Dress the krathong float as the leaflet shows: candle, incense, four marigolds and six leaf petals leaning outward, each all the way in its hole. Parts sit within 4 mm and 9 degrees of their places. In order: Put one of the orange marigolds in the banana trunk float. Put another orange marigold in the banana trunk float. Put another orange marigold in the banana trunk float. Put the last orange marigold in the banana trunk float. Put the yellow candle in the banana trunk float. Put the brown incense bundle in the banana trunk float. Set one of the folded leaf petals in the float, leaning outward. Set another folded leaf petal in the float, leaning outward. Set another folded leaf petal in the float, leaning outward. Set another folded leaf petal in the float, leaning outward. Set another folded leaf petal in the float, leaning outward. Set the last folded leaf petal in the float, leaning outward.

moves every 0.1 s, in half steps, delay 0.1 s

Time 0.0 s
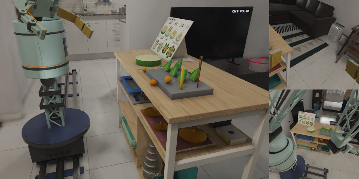C524 R450527413568550447444488418176e390367468

hold
R509498500499498498500
R524496499497494499500
R551490499494486496500
R576484500492480493500
R596480503491474491500
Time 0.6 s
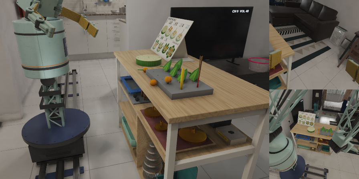C524 R458525413572548450450487414176e392368468

R607476509488470490500
R609476517488468490500
R608476524490468489500
R607476529489468488500
R607478534489466488500
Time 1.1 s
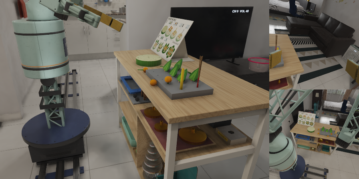C524 R489519418588537470476480405176e405372468

R603480540490464489500
R602480547490464489500
R599480553489464488500
R597484559490464489500
R591484564490462489500
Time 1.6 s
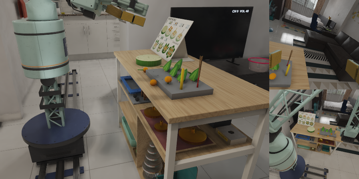C524 R514514429595529494502473404176e415377468

R589486569490462489500
R582490573491462491500
R578490579491460491500
R572494580491460491500
R566498581492462493500
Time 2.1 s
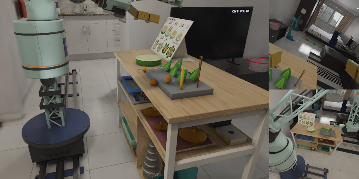C524 R537511449594524525533463413176e429383470

R560500584492462493500
R554502585493462495460
R548508586491460496460
R542508587491460496460
R538512584492462497460
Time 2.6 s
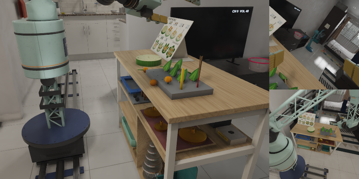C524 R551512472580524555559454433159e443390473

R533516582492462497460
R527516580490462498460
R523520576491464500460
R517522574489464501460
R514526571489464501460
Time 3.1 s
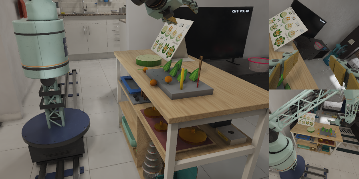C524 R559517494557530577578450462087e458398480

R512528568489462501466
R510530564488464504500
R507532562487464505500
R503534559487464505500
R504536552487464505500
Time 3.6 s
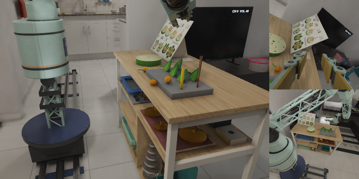C524 R561525512527541587586449497046e472406488

R501534547485466505500
R501536542482466505500
R502536539482466505500
R502538535481466507500
R504540530481466507500
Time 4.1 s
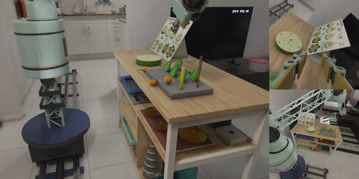C524 R561535523496554584584456533046e485414500

R505538527480468505500
R505538522479468506500
R507536519476468505500
R510538515476468505500
R512538514474470506500
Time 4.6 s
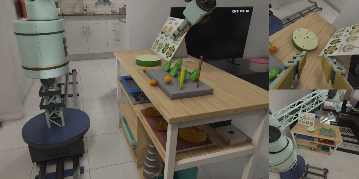C524 R563545529469568567571469564046e497423513

R515538512474470506500
R516540510471470505500
R520544508470472504500
R516548510472474503500
R512554510476476501500
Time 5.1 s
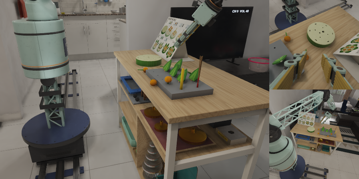C524 R567556532451579538552490585046e508433529

R505550509483484502500
R496538506491492500500
R495522503
hold
hold
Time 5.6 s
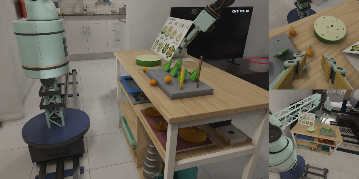C524 R567565534447581525543500590046e512440538

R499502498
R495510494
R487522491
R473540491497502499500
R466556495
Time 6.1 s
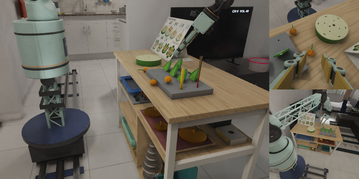C524 R565569532448581525543500590046e512439538

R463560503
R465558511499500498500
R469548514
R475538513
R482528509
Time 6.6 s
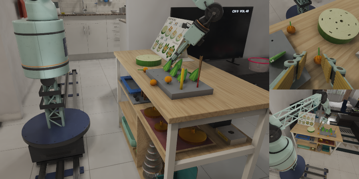C524 R556583534448582525544500590046e512440537

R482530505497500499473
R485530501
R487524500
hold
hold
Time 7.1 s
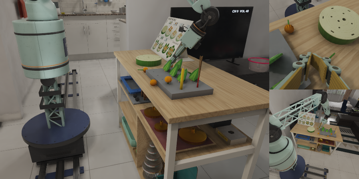C524 R553588535449582525544500590018e512440537

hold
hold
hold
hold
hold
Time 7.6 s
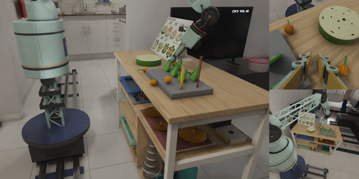C524 R554588535449582525544501590020e512440537

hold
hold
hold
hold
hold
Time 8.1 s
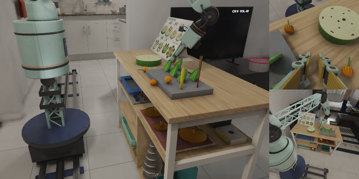C524 R554588535449582525544501590020e512439537

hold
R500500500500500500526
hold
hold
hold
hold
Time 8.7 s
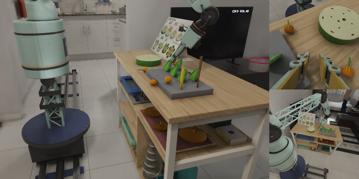C524 R554588535449582525544501590041e512439537

hold
R504494498
R509486495
R518472491
R527458486
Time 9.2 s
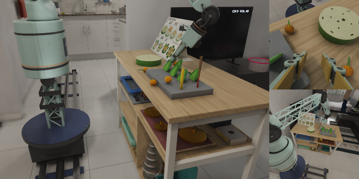C524 R555585534449582525544501590046e512439537

R527458486
R520470490
R511486495
hold
R500500500
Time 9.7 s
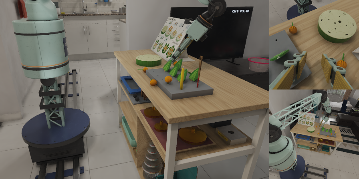C524 R560577532449582524544501590046e511438536

hold
hold
R504486500
R512472501501502502500
R530468510504510503500
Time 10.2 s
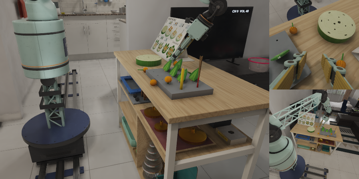C524 R561575532449582525544501590046e511438536

R548478523505518506500
R558496536510522511500
R561512545511522512500
R554526549513522513500
R535534552514518515500
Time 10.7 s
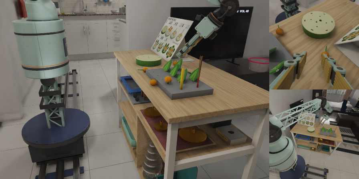C524 R575572540448577537558500581046e515453536

R518540545514512515500
R499534534510508511500
R488522517
R490510507
R498506501
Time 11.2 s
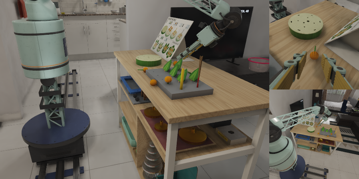C524 R577580549444569546564501577046e518476538

hold
hold
R494510505
R487522513499500498500
R480530522498502496500
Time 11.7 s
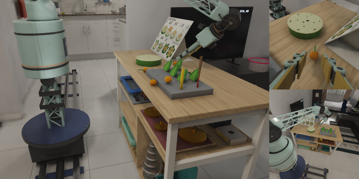C524 R576581550445569547564500577046e518475537

R476532523
R478526518
R486522512
R492508506
hold
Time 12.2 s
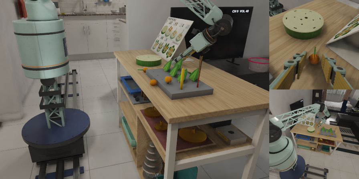C524 R570589554446570547565499576046e518469539

hold
R502500499500500500474
hold
R500500500
hold
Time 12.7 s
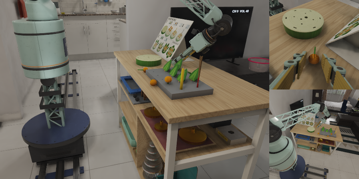C524 R570589555446570547565499576043e518468539

hold
hold
hold
hold
R500488500
R500470500497500499500
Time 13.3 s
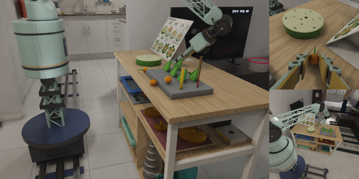C524 R570589555446570547565499576030e518468539

R500444500489502501500
R498426501481504503500
R498424501470504504500
R498434501464506505500
R498444501462506506500
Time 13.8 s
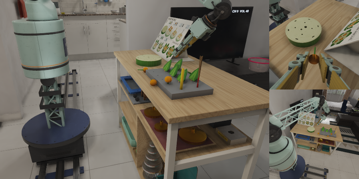C524 R570572555447576538569512572030e516450543

R498448501462506506500
R496448502463506503500
R496448500462508501500
R494446501461508497500
R493446504461508497500
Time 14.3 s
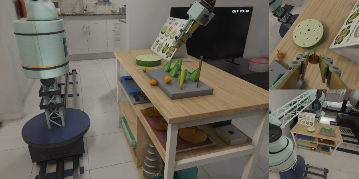C524 R569558555448584515574535557030e512429555

R489444505462508497500
R488446506463508494500
R481446507463508494500
R476448510462508492500
R465454515462506492500
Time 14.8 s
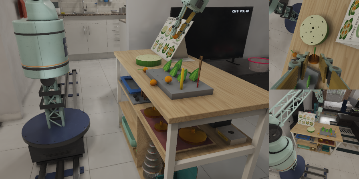C524 R565544556454588491581546536030e505409568

R456458520462506492500
R453460522462506492500
R449460523463504489500
R447460524464502487500
R446458525465502484500
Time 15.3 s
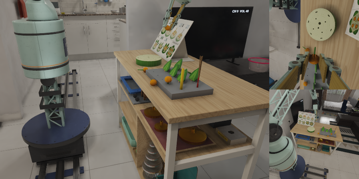C524 R552533561463586464588545516030e493389584

R447460524470502484500
R448464522473500482500
R456484520478500484500
R462508517480500488500
R471548513479500486500
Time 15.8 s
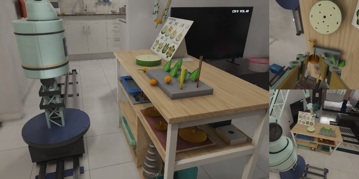C524 R539525567478580444595531506030e479373599

R476578510477500480500
R485598510478500475500
R490604507483498471500
R493606504491498469500
R494606505499498471500
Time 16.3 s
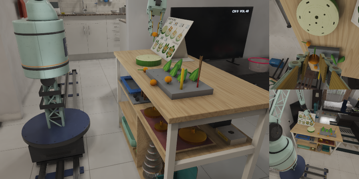C524 R534549569493571430599511501030e485384612

R497594504502498481500
R498576501503500492500
R500552500
R500532500
R498514501
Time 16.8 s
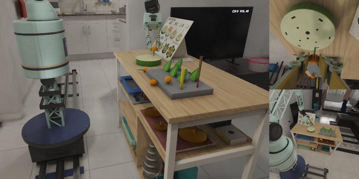C524 R533569569501570429600500501030e494399618

hold
R500500500
hold
hold
R501502502
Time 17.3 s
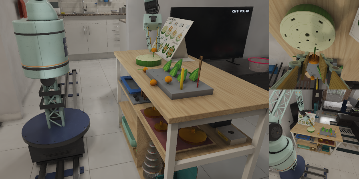C524 R533570569501571430600500501030e494399618

R504506503
R504508503
R501510502
R498514501500498500500
R500520500
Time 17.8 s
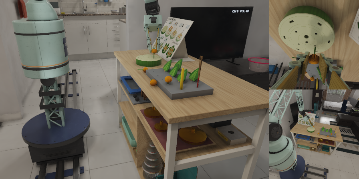C524 R534572570501571430600500501030e495401618

R500524500
R500526500
R500524500
R500516500
R500508500
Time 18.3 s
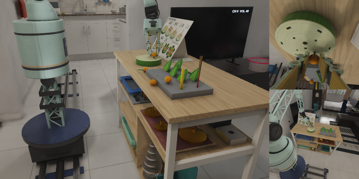C524 R534578570501571429600500502030e498406619

R500502500502500499500
hold
hold
R500502500500500500512
hold
hold
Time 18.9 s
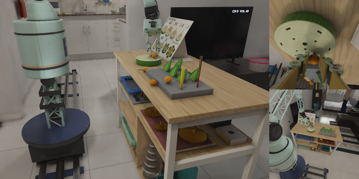C524 R534579570501571429600500502030e498407619

hold
hold
hold
R502494504
R502482508
